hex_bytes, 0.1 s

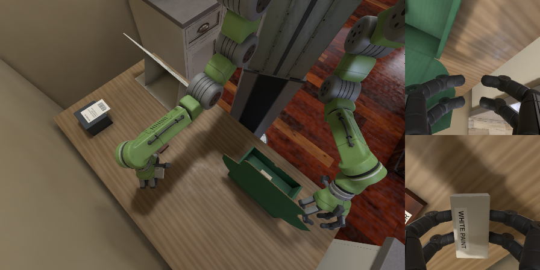R -192 761 166, 0 100 0, 2 0 -100, 44, tips 18 -32 133, 18 28 130, -18 28 129, -18 -32 131. L 390 673 -12, -13 85 -51, 97 0 -26, 22, tips 19 19 130, 18 -18 130, -18 -19 131, -18 19 130. Base. Camera 1625, 2 91 41, 100 -2 0

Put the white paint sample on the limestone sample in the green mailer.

7FF80A7F8800800800C4B800800800800800800800800800800800800800800800800800800D45800800800800800800800800800800800800800800800
